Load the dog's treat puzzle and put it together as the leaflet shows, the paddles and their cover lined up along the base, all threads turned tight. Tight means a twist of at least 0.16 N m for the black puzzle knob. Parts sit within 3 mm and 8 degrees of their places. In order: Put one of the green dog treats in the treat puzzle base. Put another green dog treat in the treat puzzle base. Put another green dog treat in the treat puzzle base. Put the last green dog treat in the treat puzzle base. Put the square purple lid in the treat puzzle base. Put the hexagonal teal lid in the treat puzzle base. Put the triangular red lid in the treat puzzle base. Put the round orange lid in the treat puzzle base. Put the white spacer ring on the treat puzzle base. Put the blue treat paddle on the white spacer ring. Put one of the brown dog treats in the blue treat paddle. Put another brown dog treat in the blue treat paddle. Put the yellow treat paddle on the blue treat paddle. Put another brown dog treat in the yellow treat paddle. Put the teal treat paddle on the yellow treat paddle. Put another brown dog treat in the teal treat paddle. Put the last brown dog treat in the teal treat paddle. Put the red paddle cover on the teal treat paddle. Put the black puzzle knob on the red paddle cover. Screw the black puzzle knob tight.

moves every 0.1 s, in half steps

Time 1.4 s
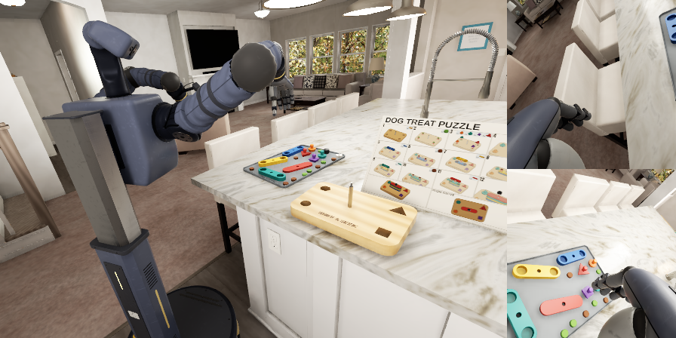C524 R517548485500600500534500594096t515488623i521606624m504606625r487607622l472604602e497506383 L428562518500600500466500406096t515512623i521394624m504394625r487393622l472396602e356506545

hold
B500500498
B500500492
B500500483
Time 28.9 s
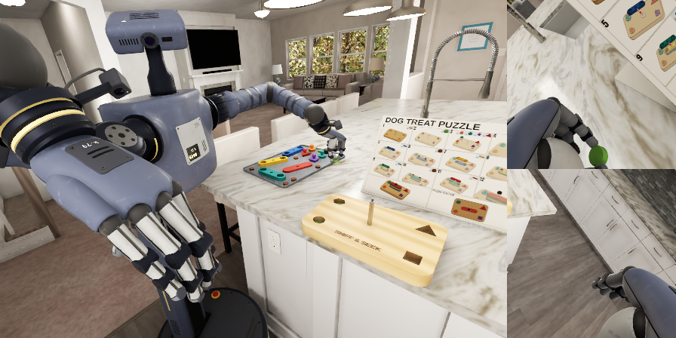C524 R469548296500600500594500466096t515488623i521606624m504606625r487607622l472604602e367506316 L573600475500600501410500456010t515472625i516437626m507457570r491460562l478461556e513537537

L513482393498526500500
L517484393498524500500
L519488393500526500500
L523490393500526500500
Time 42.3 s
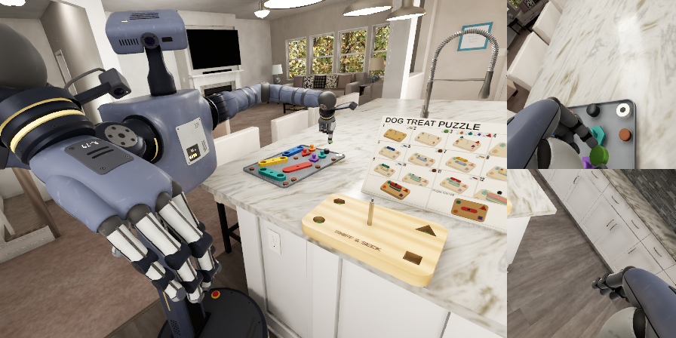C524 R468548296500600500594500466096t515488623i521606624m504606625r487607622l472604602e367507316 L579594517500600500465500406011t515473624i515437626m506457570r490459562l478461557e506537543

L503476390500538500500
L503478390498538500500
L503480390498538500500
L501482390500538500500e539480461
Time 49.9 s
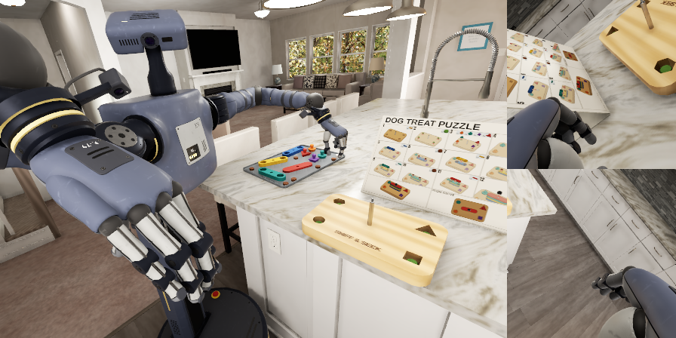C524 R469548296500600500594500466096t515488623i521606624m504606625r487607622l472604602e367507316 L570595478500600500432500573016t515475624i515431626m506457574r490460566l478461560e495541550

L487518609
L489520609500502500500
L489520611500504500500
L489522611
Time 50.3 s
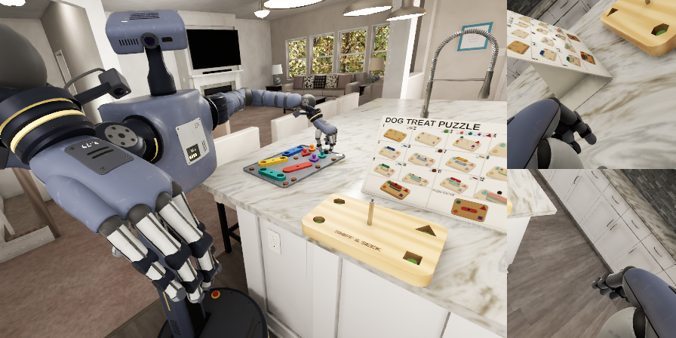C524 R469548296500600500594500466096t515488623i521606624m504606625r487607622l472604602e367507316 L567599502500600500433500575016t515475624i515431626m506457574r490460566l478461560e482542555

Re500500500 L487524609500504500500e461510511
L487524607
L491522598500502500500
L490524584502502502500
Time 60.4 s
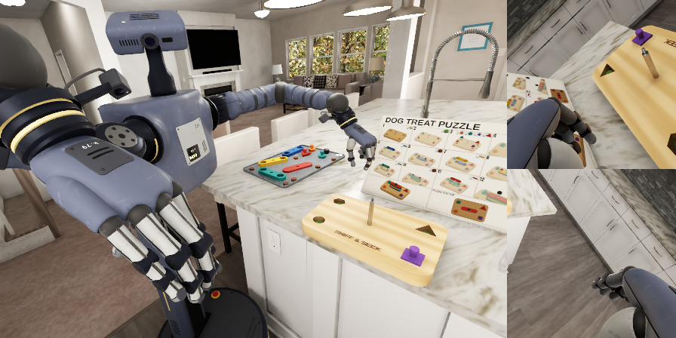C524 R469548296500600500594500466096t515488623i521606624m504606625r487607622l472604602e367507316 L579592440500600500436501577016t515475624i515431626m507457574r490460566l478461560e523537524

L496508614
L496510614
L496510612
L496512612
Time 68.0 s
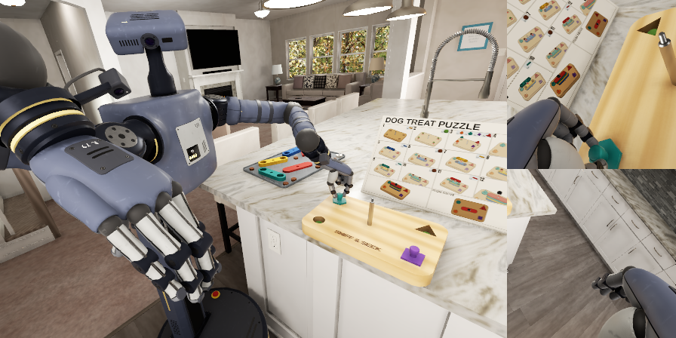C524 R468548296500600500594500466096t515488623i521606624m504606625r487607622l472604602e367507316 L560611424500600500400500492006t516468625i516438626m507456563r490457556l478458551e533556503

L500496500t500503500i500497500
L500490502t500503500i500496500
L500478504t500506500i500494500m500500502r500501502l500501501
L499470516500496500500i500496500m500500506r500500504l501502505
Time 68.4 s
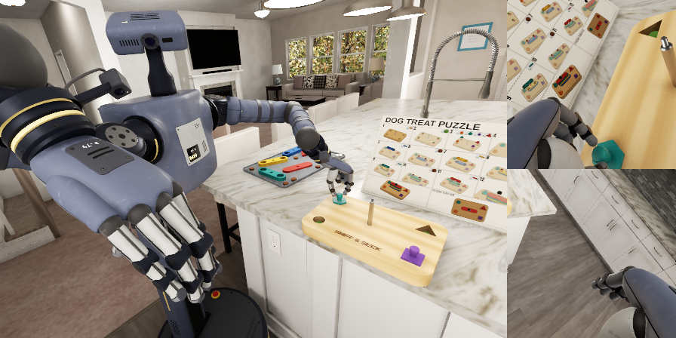C524 R469548296500600500594500466096t515488623i521606624m504606625r487607622l472604602e367507316 L560608425500600500400500492012t516472625i516433626m507456563r490457556l478458551e533555504

L499472538500494500500t499504500i499498500m500502507r500501504l500501504
L498478564500492500500m499501507r500502506l501502504
L496482586500488500500m499500506r500502505l500501504e469478574
L497488600500486500500m499499503r500500503l501501504
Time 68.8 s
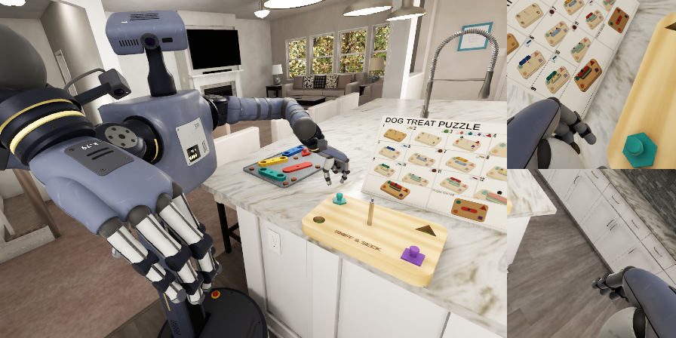C524 R469548295500600500594500466096t515488623i521606624m504606625r487607622l472604602e367507316 L559603437500600500401500486016t515475625i515431626m506457572r490459563l479461556e529552515

L497490604500486500500m500500502r500500502
L495494606500486502500m500500501r500500502
L497496606500486502500l500500501
L497498606500486500500
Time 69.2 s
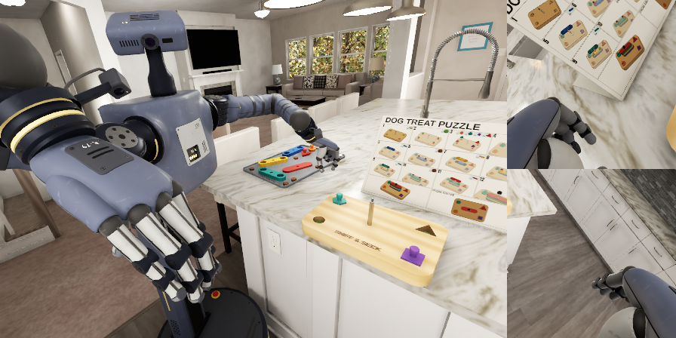C524 R469548296500600500594500466096t515488623i521606624m504606625r487607622l472604602e367507316 L559602460500600499403500475016t515476625i515431626m506457573r490459565l479461559e516549533

L497498606502486500500
L497500606502486500500
L497500606500486500500
L497502606500486500500
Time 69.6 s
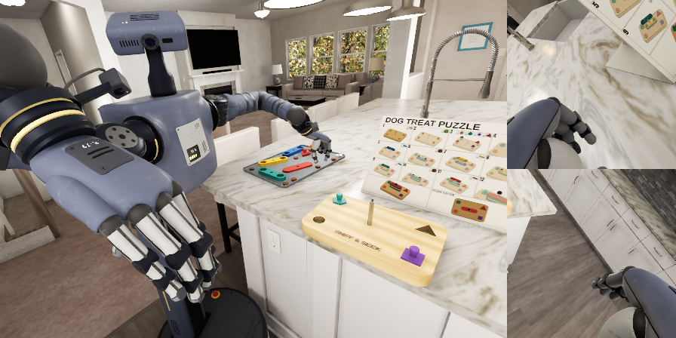C524 R469548296500600500594500466096t515488623i521606624m504606625r487607622l472604602e367507316 L558601483500600500406500465016t515476625i515431626m506457574r490459566l479461559e499545548

L495502606500486500500
L497502606500486500500
L497504606500486500500
L497504604500486500500
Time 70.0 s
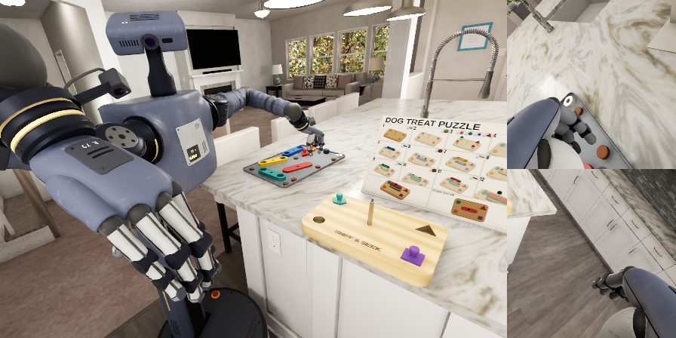C524 R469548296500600500594500466096t515488623i521606624m504606625r487607622l472604602e367507316 L558602507500600500410500456016t515476625i515431626m506457574r490459566l479461559e482540556

L497504606500486500500e439488516
L497506606502486500500
L497508606500486500500
L495510606500486500500
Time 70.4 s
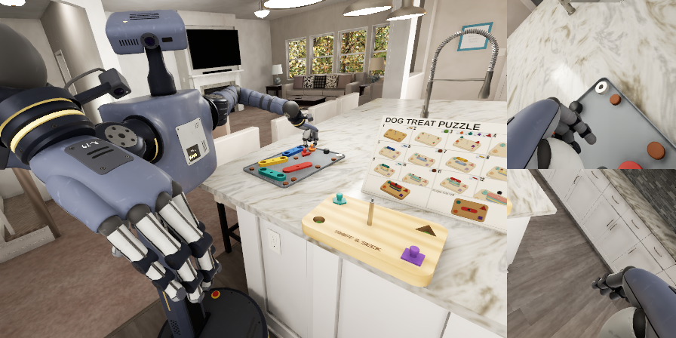C524 R468548296500600500594500466096t515488623i521606624m504606625r487607622l472604602e367507316 L557604530500600500416499447016t515476625i515431626m506457574r490459566l479461559e469537559

L497508604502486500500
L497510598502486500500
L496510586500488498500
L497512568500490498500
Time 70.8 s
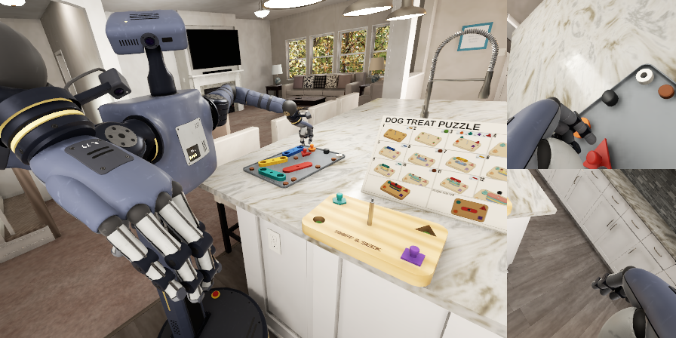C524 R469548296500600500594500466096t515488623i521606624m504606625r487607622l472604602e367507316 L557606551500600500421500438016t515476625i515431626m506457574r490459566l479461559e463535559

L499512548
L500510526502496500500e500504500
L499504510e500506500
L500500502500500500500e500504500
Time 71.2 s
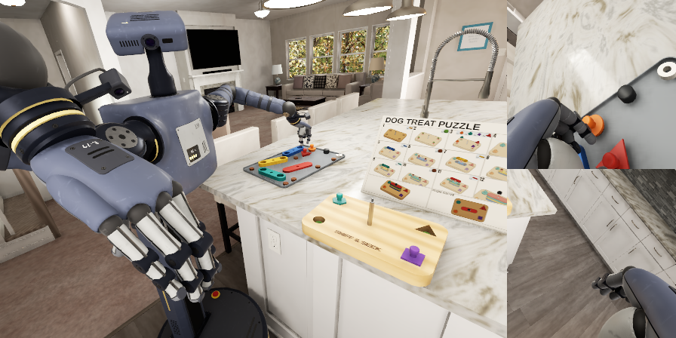C524 R469548296500600500594500466096t515488623i521606624m504606625r487607622l472604602e367507316 L557608558500600500423500436016t515476625i515431626m506457574r490459566l479461559e462535559

Le500500500
hold
L500512498
L500530498
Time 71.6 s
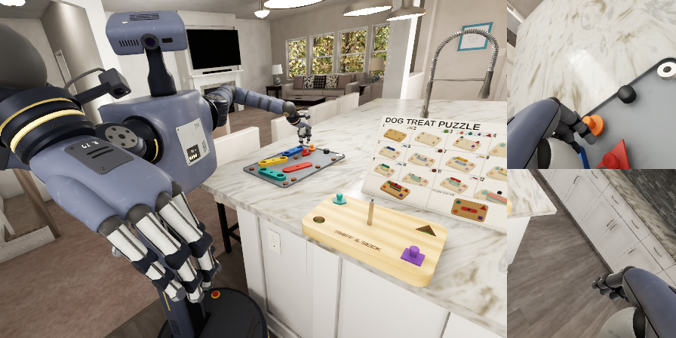C524 R468548296500600500594500466096t515488623i521606624m504606625r487607622l472604602e367507316 L556609558500600500423500436016t515476625i515431626m506457574r490459566l479461559e462535559

L500538498
L500536498
L500526500t500494500i500506500
L498514500
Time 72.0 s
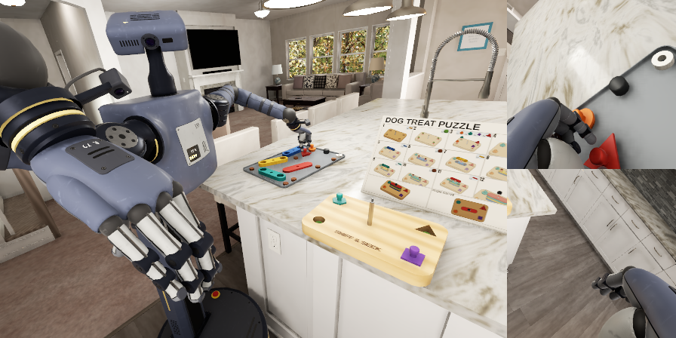C524 R469548296500600500594500466096t515488623i521606624m504606625r487607622l472604602e367507316 L557616558500600500423500436015t515475625i515432626m506457574r490459566l479461559e465536559

Lt500494500i500506500
Lt500495500i501507500
Lt500495500
Lt500497499i500505499
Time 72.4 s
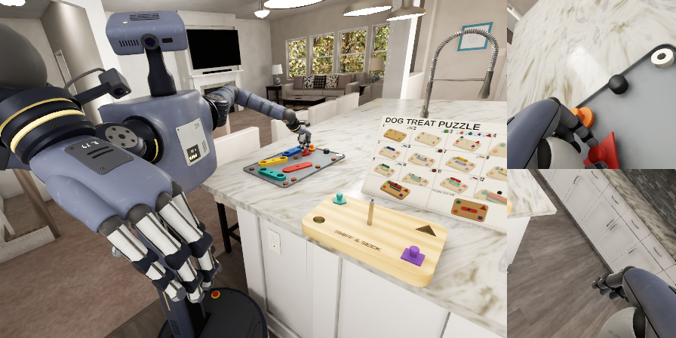C524 R469548296500600500594500466096t515488623i521606624m504606625r487607622l472604602e367507316 L556616558500600500423500436007t515469625i516438626m506457574r490459566l479461559e465536559

Lt501490496i501510496m500500498r500500498l500499498
L500494498t501486495i502514495m500500497r500500497l501500497
L500484494t502484495i503514495
L501476480500504500500t502483495i503515495m500500497r500500497l501499497
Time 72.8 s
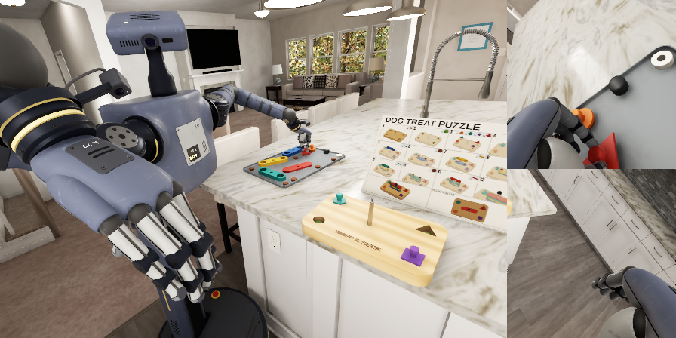C524 R469548296500600500594500466096t515488623i521606624m504606625r487607622l472604602e367507316 L556615557500600500423500436005t515469624i516439625m506456571r490459563l479461557e464536559

L501476458500508500500i503515494m500500497r500500497l501499498
L500478434500512500500m500500497l500500498
L502480412500516500500m500500497r500500497l500500498
L505484398500518500500
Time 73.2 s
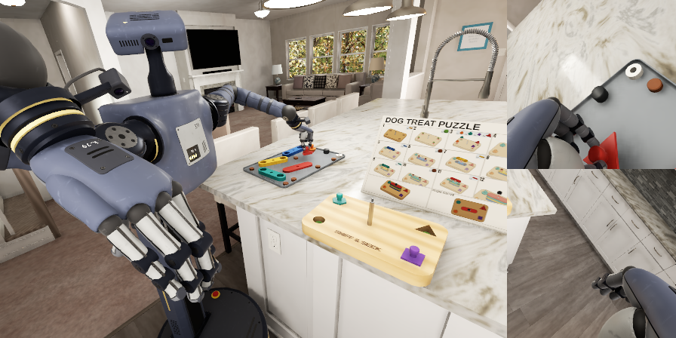C524 R468548296500600500594500466096t515488623i521606624m504606625r487607622l472604602e367507316 L557610544500600500418500443005t515468624i517439625m506456568r490459560l479460554e465535559

L507486394500518502500m500500497r500499497l500499498e532518498
L509488392500518500500
L511488391500520500500m500500497r499499498l500499498
L511492393500520502500
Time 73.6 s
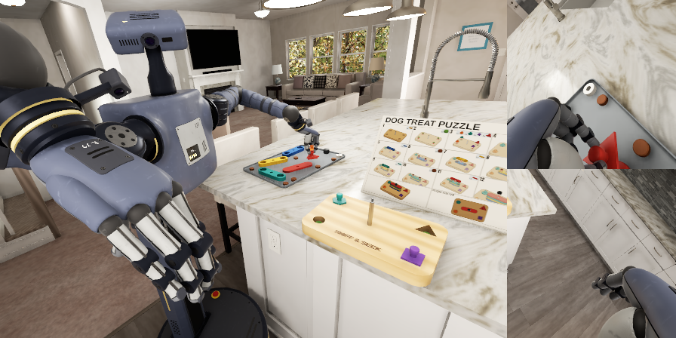C524 R469548296500600500594500466096t515488623i521606624m504606625r487607622l472604602e367507316 L558607520500600500411500455005t515468624i517439625m506456565r490458557l479459552e474539558

L515492393500520500500
L517492393498520500500t503483494m500499499r500499499l500499499
L517494393498520500500
L519494393500520500500
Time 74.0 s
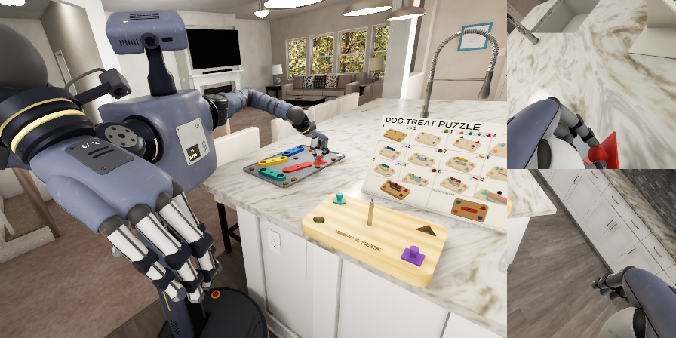C524 R469548296500600500594500466096t515488623i521606624m504606625r487607622l472604602e367507316 L562606497500600500405500469005t515468624i517439625m506456563r490458556l478458551e489542553

L521494393500520500500
L523494393498520500500
L525494393498520500500
L527494394500520500500e578508439
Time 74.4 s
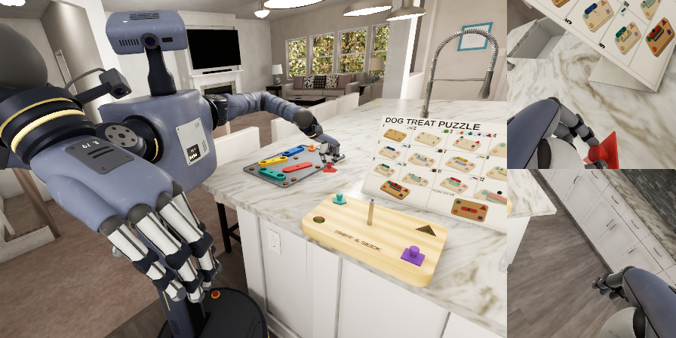C524 R469548296500600500594500466096t515488623i521606624m504606625r487607622l472604602e367507316 L566604473500600500401500484005t516467624i517439625m506455563r490457556l478458551e506547542

L529494396500520500500
L531496396500520500500
L531498396500520500500
L533496398500520498500t503484495i501516494
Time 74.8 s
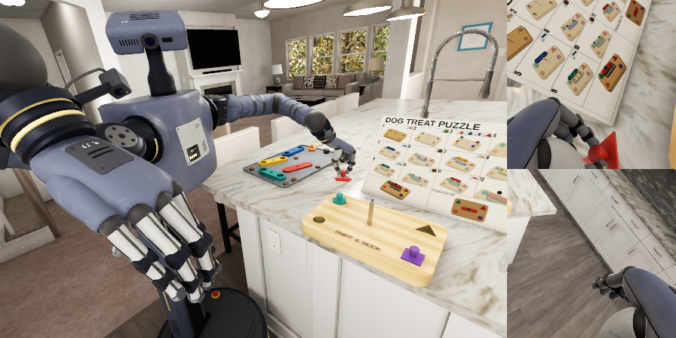C524 R469548296500600500594500466096t515488623i521606624m504606625r487607622l472604602e367507316 L573604450499600500400499499005t516467624i517439625m506455563r490457556l478458551e521549527

L535496398498520498500
L537498398498520500500e548500417
L539498398500520500500
L543496399500520498500
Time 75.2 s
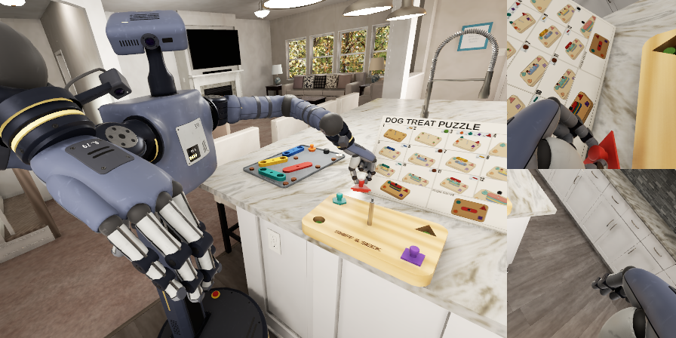C524 R469548296500600500594500466096t515488623i521606624m504606625r487607622l472604602e367507316 L581603428499600500401499514005t517468624i515439625m506455563r490457556l478458551e532550509

L543498401498518498500
L545500403498518498500
L547500403498520500500
L549500403498520500500
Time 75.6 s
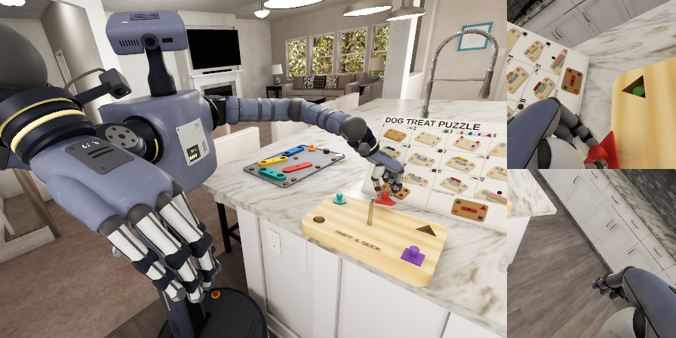C524 R469548296500600500594500466096t515488623i521606624m504606625r487607622l472604602e367507316 L590603406499600500404499528005t517468624i515439625m506455563r490457556l478458551e537551489

L551502403500520498500
L548504411500518498500e501498398
L543504421498516498500e494494405
L536504440498512498500e489502421
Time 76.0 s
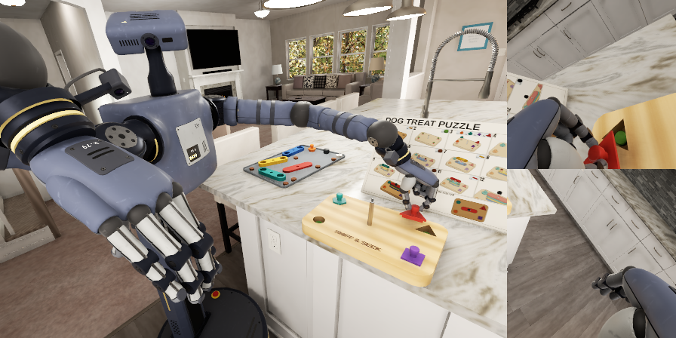C524 R469548295500600500594500466096t515488623i521606624m504606625r487607622l472604602e367507316 L600604386499600500409499541005t517468624i515439625m506455563r490457556l478458551e537551466

L527508460498508498500e490504437
L518510477498504498500e490508463
Le497504486
L502502500500500498500
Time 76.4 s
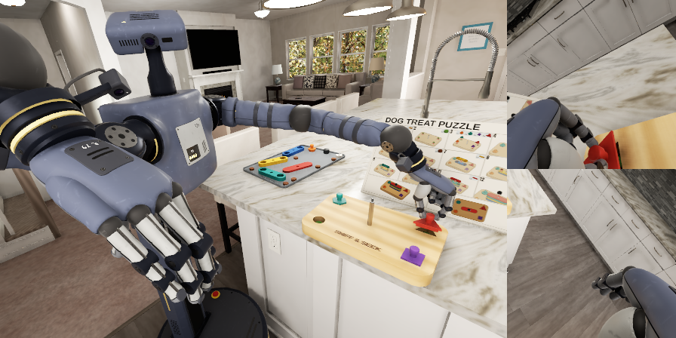C524 R469548295500600500594500466096t515488623i521606624m504606625r487607622l472604602e367507316 L604605380499600500411500545005t517468624i515439625m506455563r490457556l478458551e535552457

L500498502
hold
L500502502500502500500
L502508502500506500500t501484495
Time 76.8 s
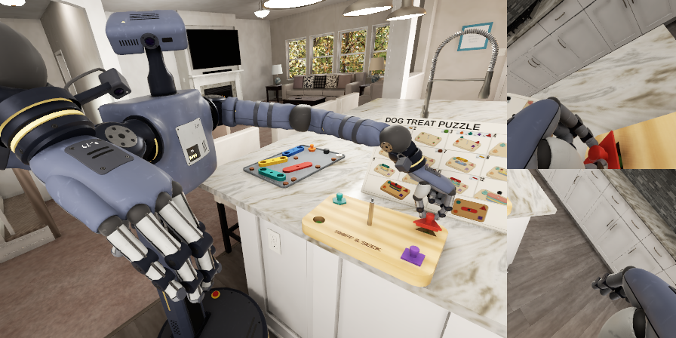C524 R469548296500600500594500466096t515488623i521606624m504606625r487607622l472604602e367507316 L604605380500600500411500546005t517468624i515439625m506455563r490457556l478458551e535552457

L502514502500506500500
L500516502
L500518502
L500520500
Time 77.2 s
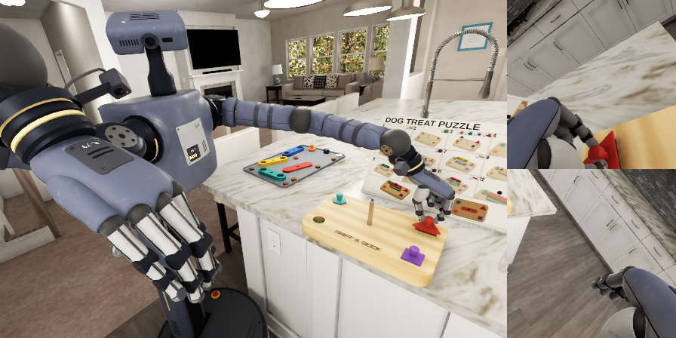C524 R469548296500600500594500466096t515488623i521606624m504606625r487607622l472604602e367507316 L604609380500600500412500548005t516468624i515439625m506455563r490457556l478458551e535554457

L500516500
hold
hold
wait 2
Lt500488496i502512496
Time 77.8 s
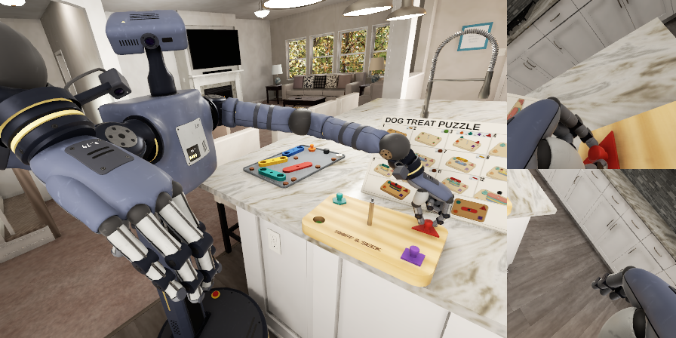C524 R469548296500600500594500466096t515488623i521606624m504606625r487607622l472604602e367507316 L604611380500600500412500548005t516468624i515439625m506455563r490457556l478458551e535555457

L500498500t500496499i501504499
L500496500t500501500i500499500
L498494500t501502500i500498500
L498482502t500503500i499497500
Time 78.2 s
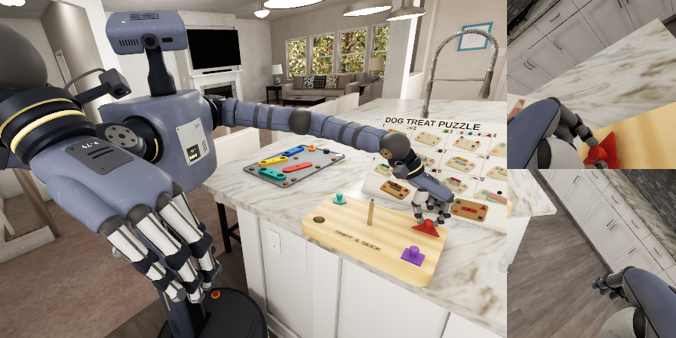C524 R469548296500600500594500466096t515488623i521606624m504606625r487607622l472604602e367507316 L604610380500600500412500548008t516470624i516437625m506455563r490457556l478458551e535555457

L498468506t500504500i499496500
L490460523t500505500i500495500m500500502r500500503l500502504
L481460545t499504500m500501507r500501504l500501503
L471462570i500498500m500501505r500502507l501502506
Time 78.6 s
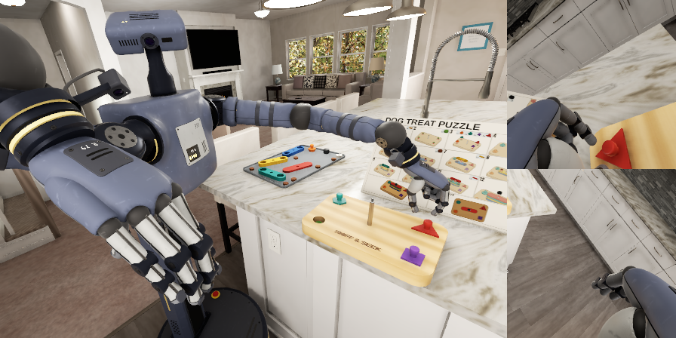C524 R469548295500600500594500466096t515488623i521606624m504606625r487607622l472604602e367507316 L602603385501600500412501548015t516474624i515432625m506456565r490458558l478460553e537551466

L462468590500498502500r500501504l501501503e506482615
L459476599m500501504r500499504l500500502e498482618
L457482601500498502500r500500502l500500502
L459484603r500500502
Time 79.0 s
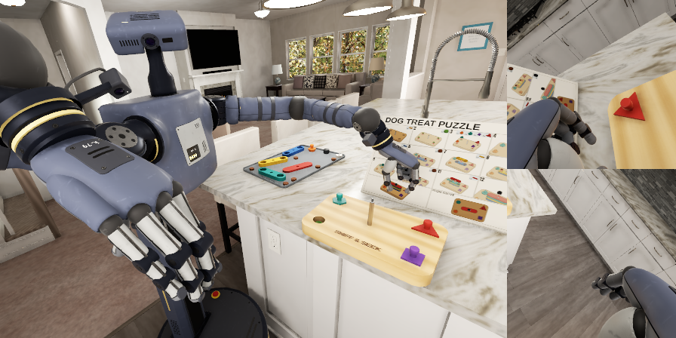C524 R469548296500600500594500466096t515488623i521606624m504606625r487607622l472604602e367507316 L594597405501600499412501547016t515475624i515431625m506458571r490458564l478460557e537548491

L461488606502498502500m500500502
L463490606502496502500m500499502r500501501l500500502
L465492606r500501501
L467496608500498502500e452492595
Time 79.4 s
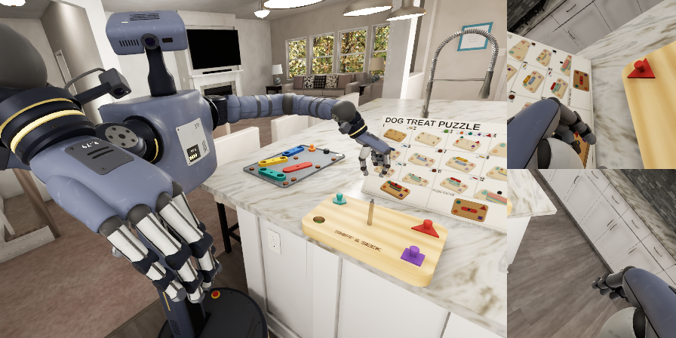C524 R469548296500600500594500466096t515488623i521606624m504606625r487607622l472604602e367507316 L586594428501600500411501545016t515475624i515431625m506457573r490460565l478460559e530548513

L467498608500498502500m500499501r500500501e444486594
L469498608
L471498608500498502500
L473498608l501501500
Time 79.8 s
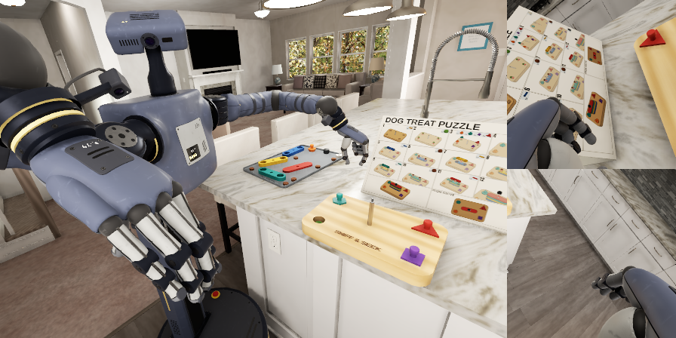C524 R469548296500600500594500466096t515488623i521606624m504606625r487607622l472604602e367507316 L579594452500600500410500543016t515475624i515431625m507456574r490460566l478460559e517545533

L475500609500498500500
L477500609502496500500
L479502609
L481504609500498502500
